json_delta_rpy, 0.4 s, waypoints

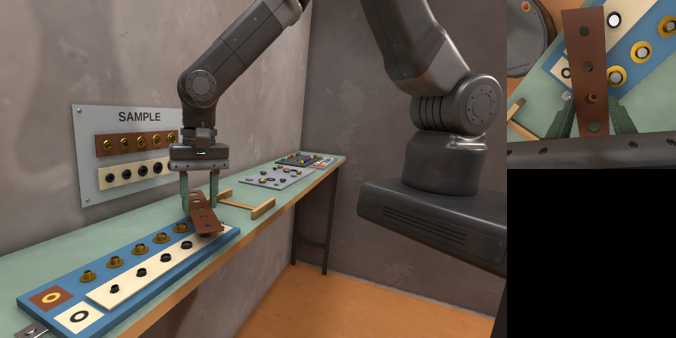R 279 479 54, 0 -1 -100, 18 98 -1, 45. Base. Camera -217 654 244, 83 -51 -22, -51 -86 5

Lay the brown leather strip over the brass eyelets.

{"arm": {"position": {"x": -49.7, "y": 87.5, "z": -1.2}, "rotation": {"roll": 0.3, "pitch": -0.2, "yaw": -30.6}, "grip": 0.38}}
